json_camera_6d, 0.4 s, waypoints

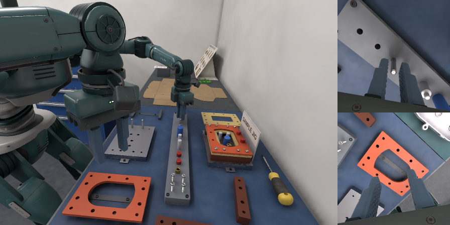R -109 71 337, -4 90 43, -66 30 -69, 40. L 51 17 769, -3 90 44, 43 41 -80, 18. Base. Camera 1202, 4 -90 -43
{"right": {"position": [-0.109, 0.071, 0.337], "rotation": [0.750, 0.313, -0.583, -0.660, 0.299, -0.689], "gripper": 0.040}, "left": {"position": [0.051, 0.017, 0.769], "rotation": [0.901, -0.165, 0.401, 0.432, 0.411, -0.803], "gripper": 0.018}, "base": [0.000, 0.000, 0.000]}

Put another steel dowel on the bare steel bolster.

{"right": {"position": [-0.109, 0.070, 0.337], "rotation": [0.750, 0.313, -0.583, -0.660, 0.299, -0.689], "gripper": 0.040}, "left": {"position": [0.051, 0.017, 0.769], "rotation": [0.901, -0.165, 0.400, 0.432, 0.411, -0.803], "gripper": 0.000}, "base": [0.000, 0.000, 0.000]}
